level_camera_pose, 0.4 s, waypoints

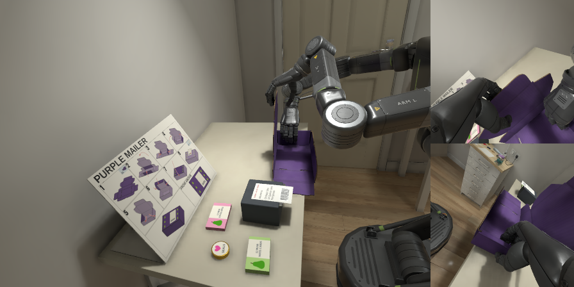R 283 526 985, 1 100 -1, -34 0 -94, 16, tips 16 34 123, 21 64 125, 4 66 124, -12 68 121, -28 64 109. L 206 318 897, -13 99 5, 90 14 -41, 40, tips 15 -19 124, 21 -74 125, 4 -74 125, -12 -75 122, -28 -77 109. Base. Camera 1382, -7 45 89, 99 14 0
R571632496501600499466500406016t500500500i500500500m500500500r500500500l500500500 L552579474487599505590514459040t500500500i500500500m500500500r500500500l500500500 B500500500

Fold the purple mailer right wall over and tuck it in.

R571631496501600499466500406000t502522492i499487496m500493498r500499500l501499500
